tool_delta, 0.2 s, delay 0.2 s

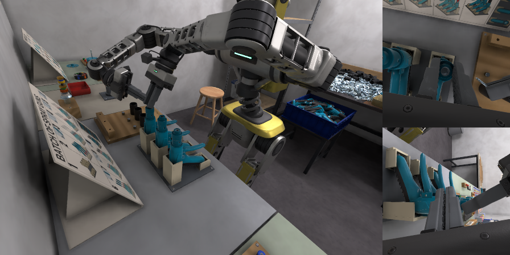R -156 319 661, 89 34 -31, 32 -94 -11, 2. L -120 303 588, -37 88 -28, -60 0 80, 19. Base. Camera 497, 5 56 83, 100 -8 0

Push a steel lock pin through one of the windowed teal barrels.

R463490504527536435499 L500500500500500500490 B500500500
